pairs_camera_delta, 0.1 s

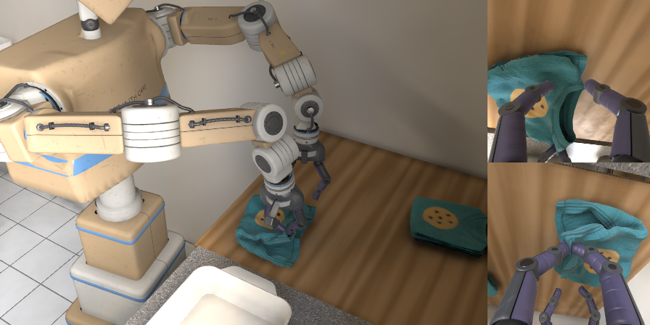R 95 145 1067, 15 69 71, -91 -18 37, 0, tips 0 -5 147, 0 10 148. L 147 76 1190, 3 88 47, 98 6 -18, 39, tips 0 29 146, 0 -27 147. Base. Camera 1720, 0 -81 -58

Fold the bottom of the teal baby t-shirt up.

R: position x=+0 y=+0 z=+0 thumb thumb_x=+0 thumb_y=+35 thumb_z=-26 index index_x=+0 index_y=-49 index_z=-40 | L: position x=+2 y=+7 z=+1 rotation rx=+0.0 ry=-2.3 rz=-1.0 grip=+1 thumb thumb_x=+0 thumb_y=+0 thumb_z=+0 index index_x=+0 index_y=-2 index_z=+0 | base forward=+0 left=+0 turn_left=+0.0
